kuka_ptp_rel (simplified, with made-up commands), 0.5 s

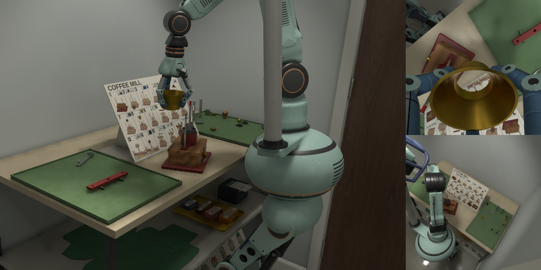R joints -48 3 123 -8 47 27, 249 277 250, 3 2 -100, 89 45 4, 54, tips 0 -36 145, 30 16 146, -31 16 146. Torso joints 287. Base. Camera -533 1267 563, 52 -79 -32, -82 -56 6

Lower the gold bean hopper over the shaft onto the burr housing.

PTP_REL {A1 13.09, A2 -11.95, A3 5.59, A4 2.37, A5 4.80, A6 -12.58}
GRIP(38.9)
